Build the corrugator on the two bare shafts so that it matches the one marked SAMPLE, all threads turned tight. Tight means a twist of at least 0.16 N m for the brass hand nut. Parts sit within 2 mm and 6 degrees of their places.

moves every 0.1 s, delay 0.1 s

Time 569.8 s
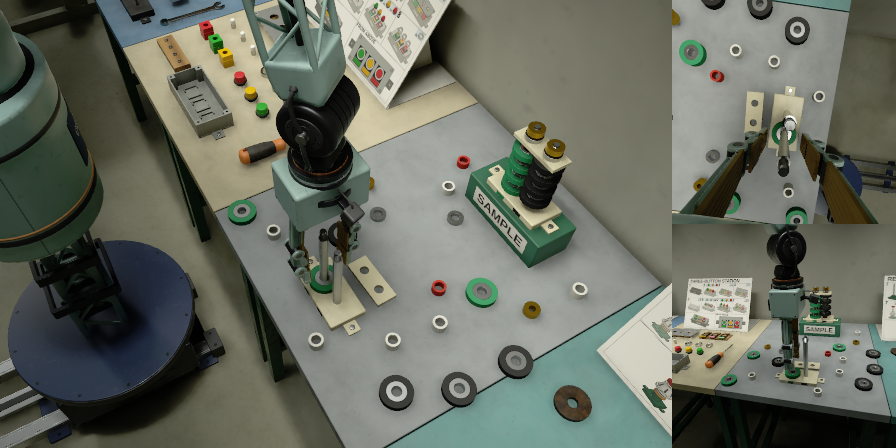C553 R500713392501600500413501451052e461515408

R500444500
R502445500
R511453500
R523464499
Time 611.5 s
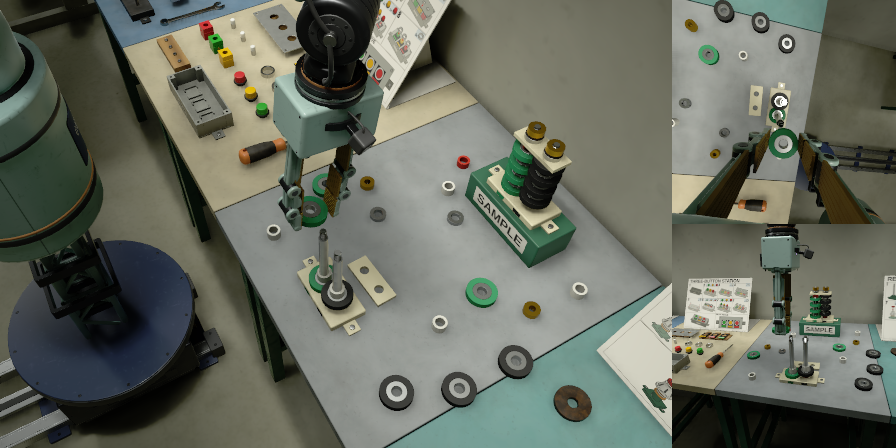C553 R499688393488599496414487451054e453504417

R506507495
hold
hold
hold
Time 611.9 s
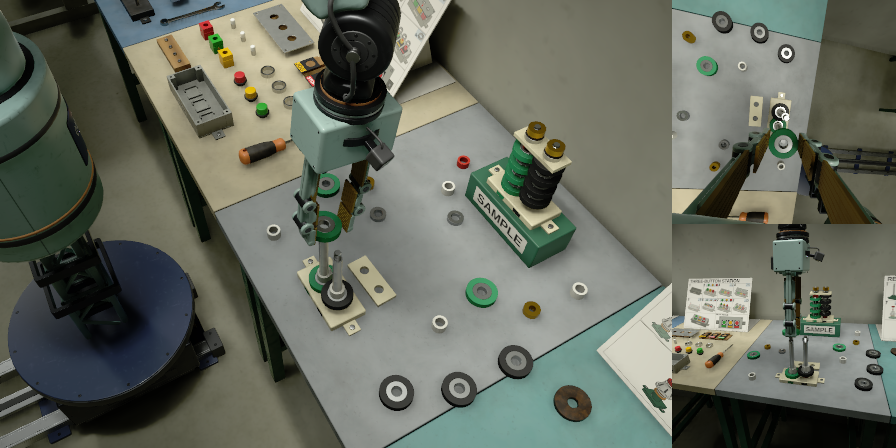C553 R501690391489599494413487452054e454505417

R500508500
R500515500
R500516500
R500511500
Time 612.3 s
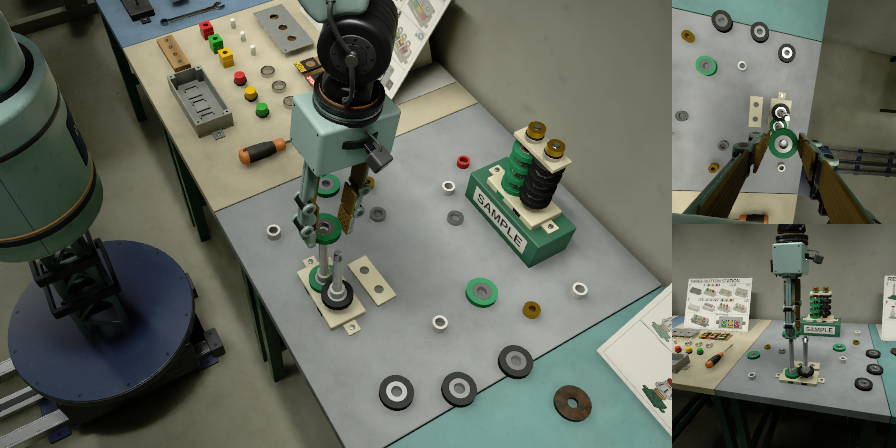C553 R501694391489599494414487451054e457508415

R500506500
R499504499
R498502499
R497502499
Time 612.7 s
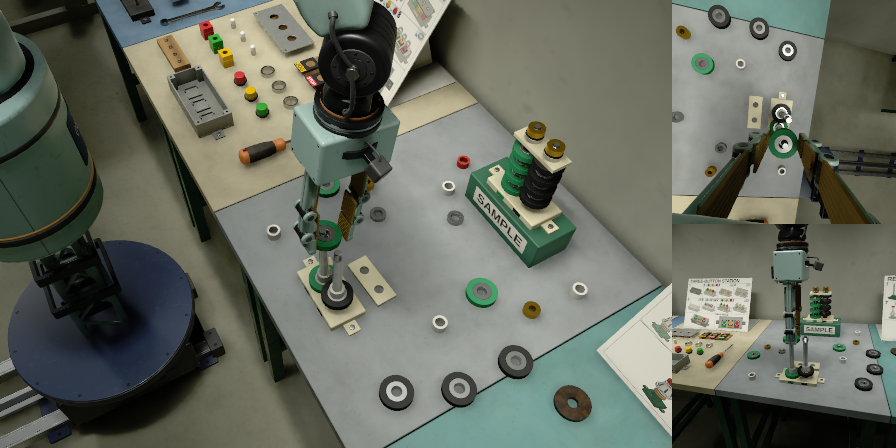C553 R501697391489599494414487451054e458509415

R497502499501500497500
R497504499503500494500
R498509499505500493500
R499518499505500494500
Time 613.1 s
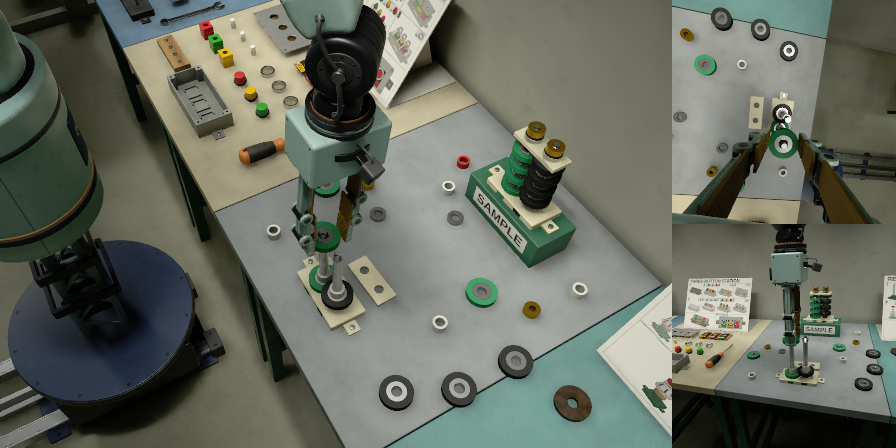C553 R501698391496600496413494451054e456508412

R499531499503500497500
R500541499501500498500
R500544499
R500539500
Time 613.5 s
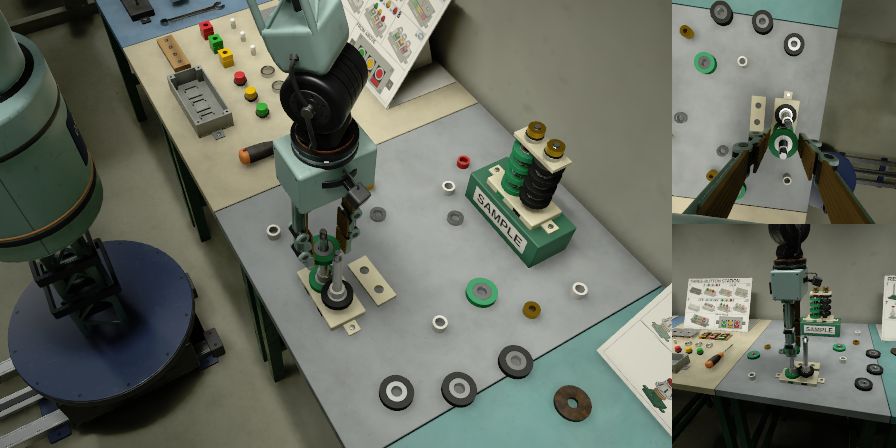C553 R500712390499600500413499451054e464518406

R500528500
R500518500500500499515
R499508500
hold
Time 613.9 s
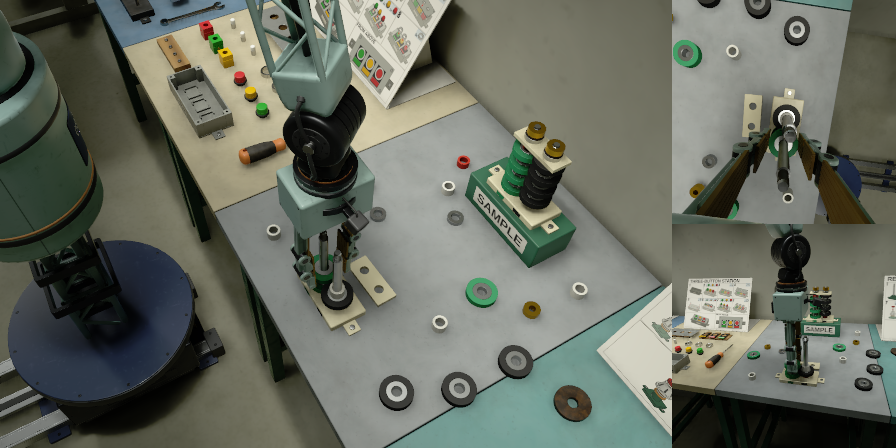C553 R501722390500600500413500451054e469525403

hold
hold
hold
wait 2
R500490500
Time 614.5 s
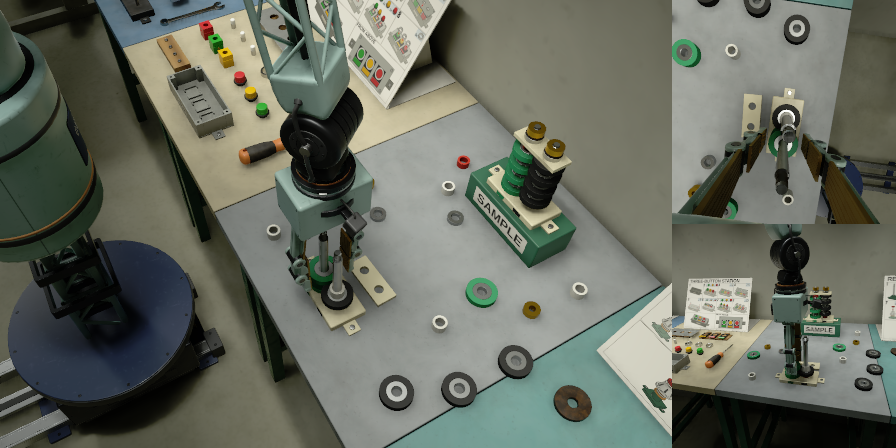C553 R500722390500600500413500451069e469525404

R500479500500500500471
R500462500
R500451500
R501444500
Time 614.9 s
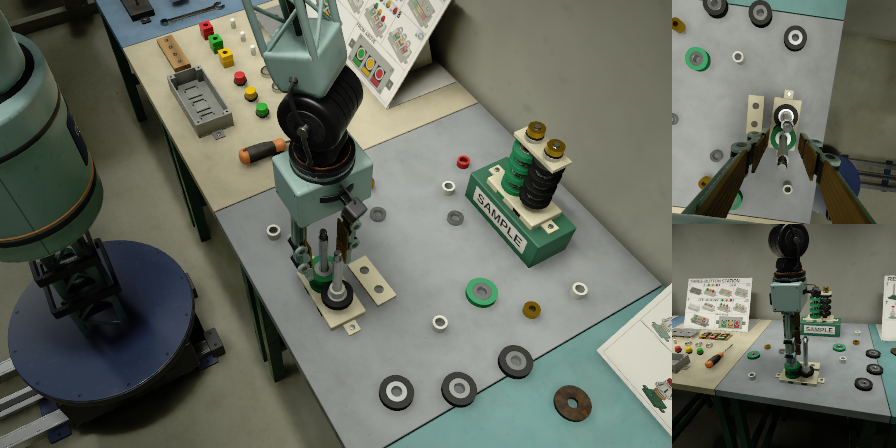C553 R500709390501600500413501451044e460514407

R500445501
R498456503
R492468509
R483488520
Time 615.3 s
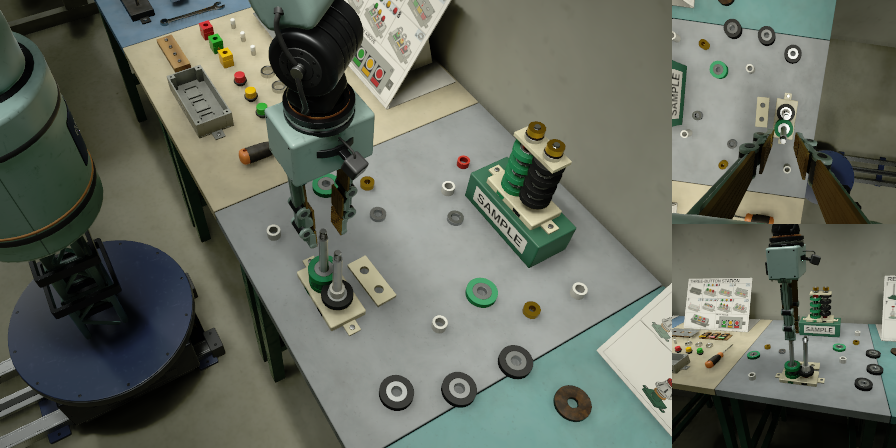C553 R499690392501600500413501451040e447501413

R474505530
R470521535
R470530535
R471536534
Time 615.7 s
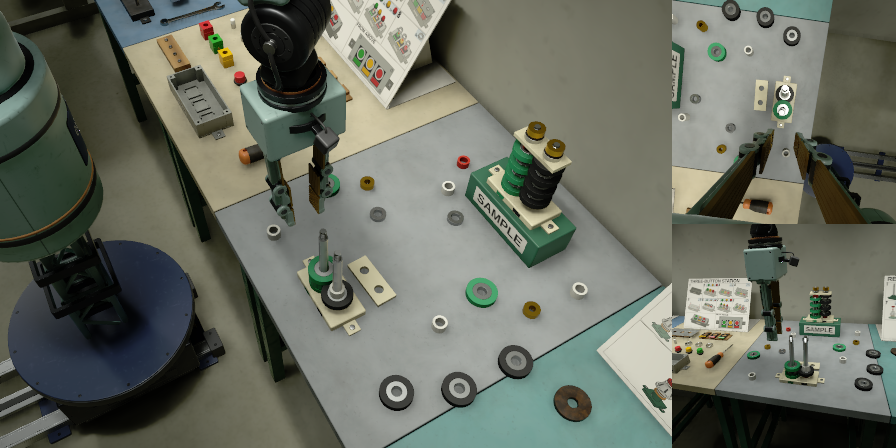C553 R488696405501600499413500451040e449501419

R473540531
R476544527
R479547524
R484545518
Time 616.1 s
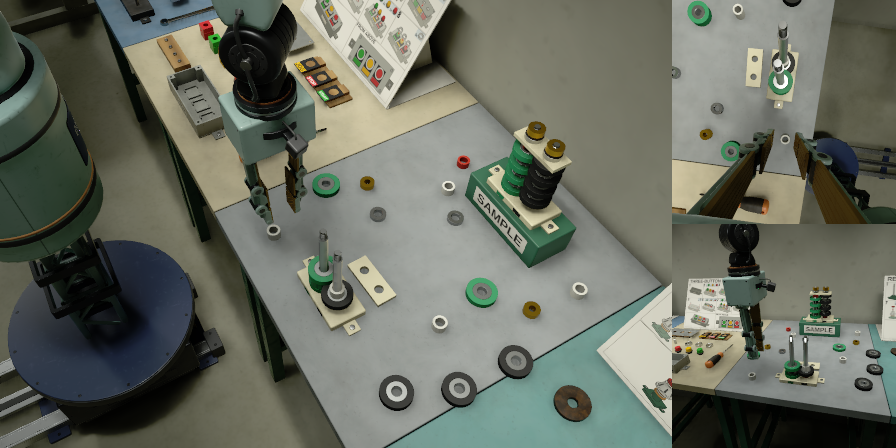C553 R478714417501600500413500451040e464513421

R489539512
R495528506
R498518503
R499508500
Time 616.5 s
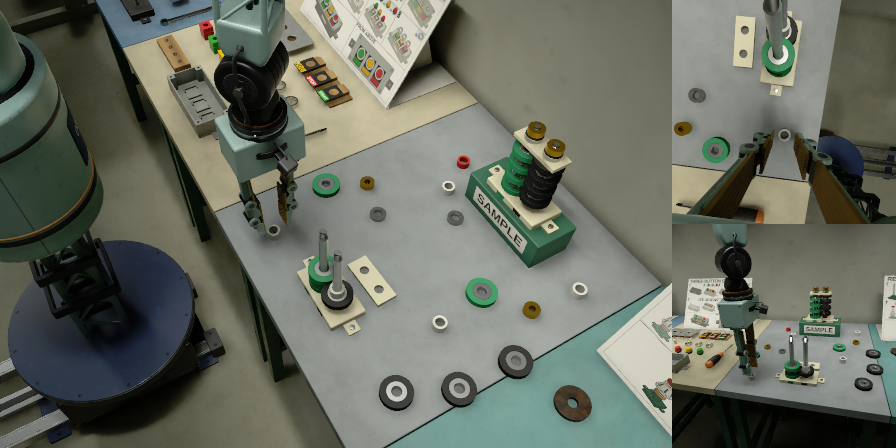C553 R475727420500600500413500451040e474524421

hold
R500500500
hold
R500502500
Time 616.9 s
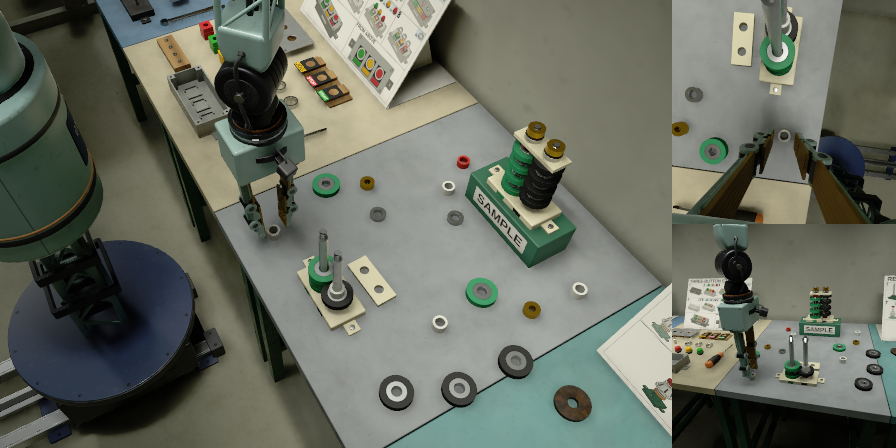C553 R475728420500600500413500451040e475525420

R501507498
R501512497
R501515497
R500513499
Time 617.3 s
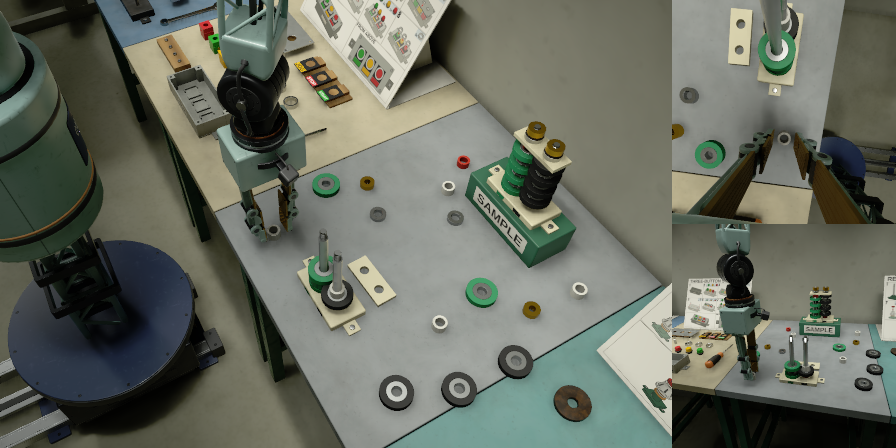C553 R475732419500600500413500451040e478529418

R500508500
hold
hold
R500500500500500500476
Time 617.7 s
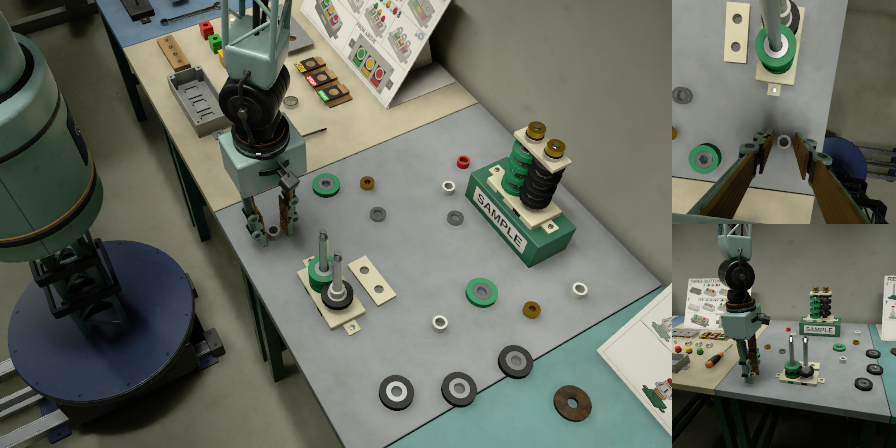C553 R475734419500600500413500451040e479531418

hold
R500500500
hold
hold
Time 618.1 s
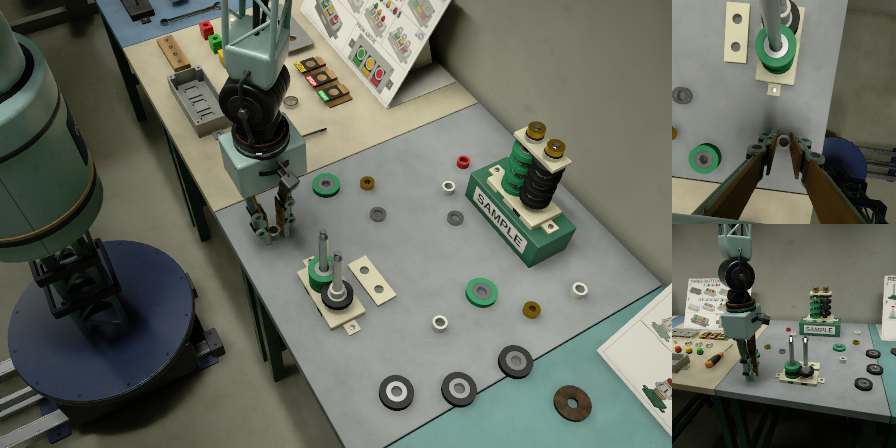C553 R475734419500600500413500451023e479531418

hold
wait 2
R501490499
R502479498
R506464493
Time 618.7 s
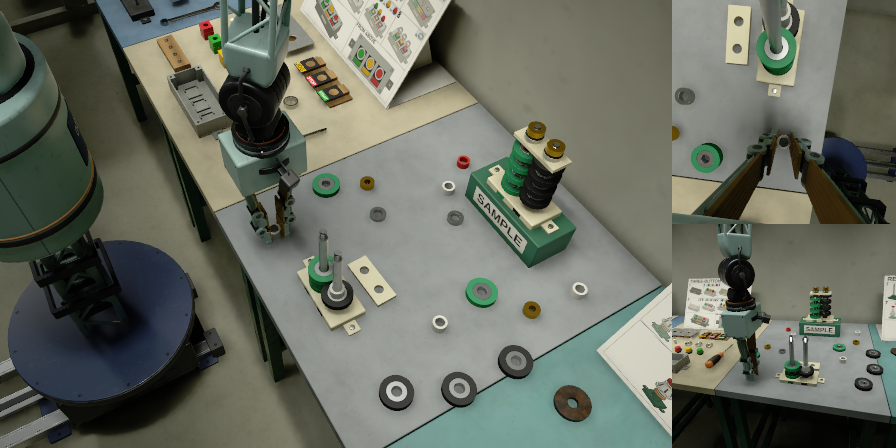C553 R476730419500600500413500451023e476527419

R513455488
R517452483499500502500
R518454481498500504500
R521457477498500505500
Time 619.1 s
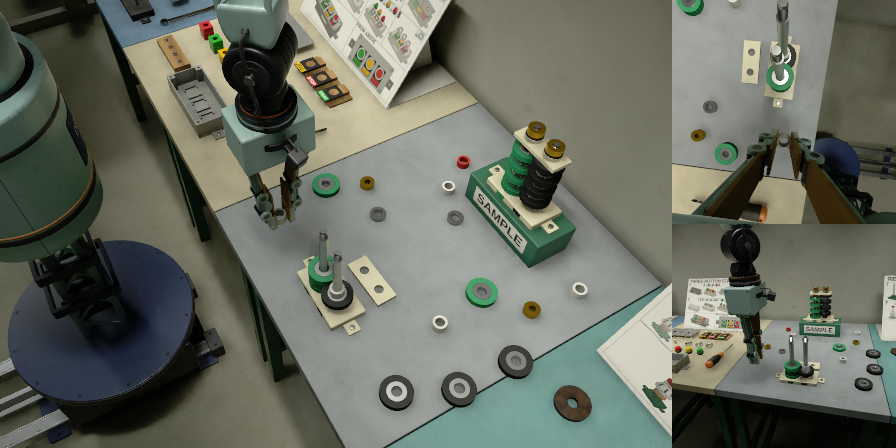C553 R481711413499600499413498451023e461511420

R524455474497500505500
R527456472497500505500
R529459470497500505500
R529469470497500504500
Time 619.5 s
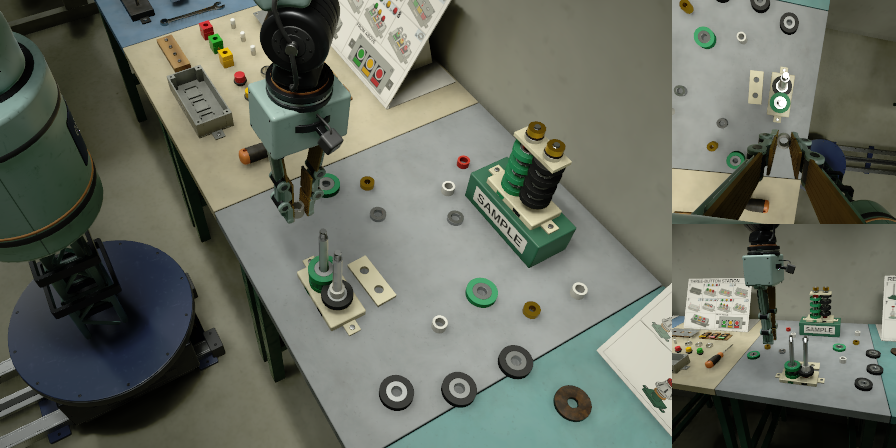C553 R491693402492600497413491451023e451502420

R528481471497500503500
R521496478497500502500
R514506486
R507508494
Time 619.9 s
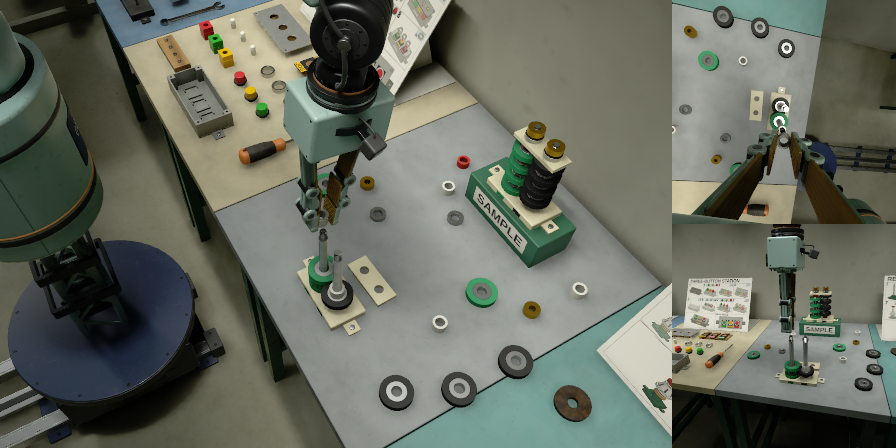C553 R500689393488599495413487452023e453504417

hold
hold
R500508500
R500515499
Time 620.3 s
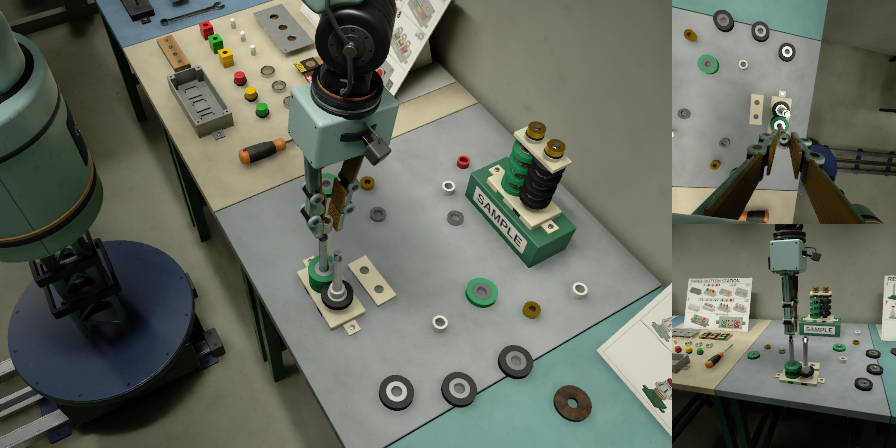C553 R501691392489599494414487451023e454505417

R501517499
R500511500
R500507500
R500504500
